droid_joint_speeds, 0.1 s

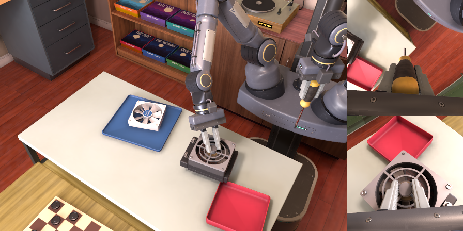R joints 25 27 22 108 12 25 -74, 521 -169 126, 40 50 -77, 78 -62 0, 24. L joints -20 14 29 94 -20 89 -94, 335 41 317, 0 0 -100, -57 82 0, 31. Torso joints 499. Base. Camera 1164 60 963, -60 -36 -72, -51 86 0

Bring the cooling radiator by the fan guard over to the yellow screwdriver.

[-0.21, -0.10, 0.08, 0.35, -0.01, -0.20, 0.09, 0.91, 0.00, 0.00, 0.00, 0.00, 0.00, 0.00, 0.00, 0.85, 0.000, 0.000, 0.000, 0.00]
